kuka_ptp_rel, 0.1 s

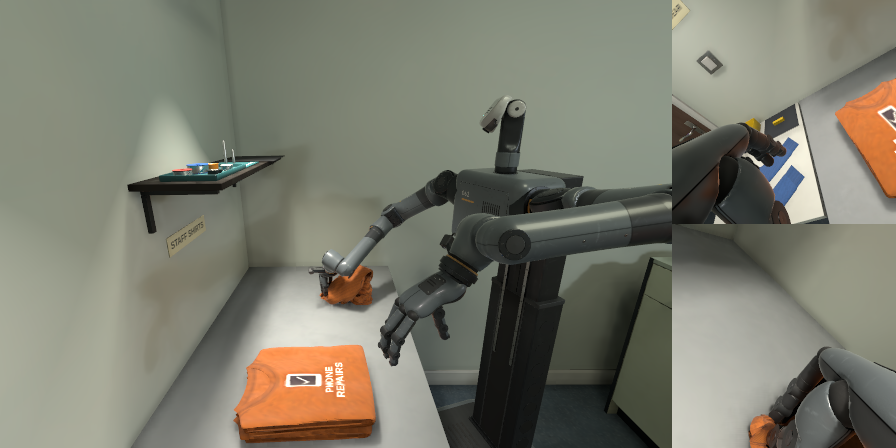R joints 26 54 -55 83 30 -87 133, 526 -438 20, 1 1 -100, -7 -100 -1, 4, tips 16 28 124, 23 47 124, 6 49 125, -13 48 121. L joints 72 106 -75 106 -87 47 -159, 543 360 352, -1 -1 -100, -100 0 1, 96, tips 17 13 122, 29 -106 123, 6 -107 125, -18 -107 121. Torso joints 760. Base. Camera 808 785 722, -26 -92 -29, -96 27 -2

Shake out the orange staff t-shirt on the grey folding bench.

R: GRIP(0.0)
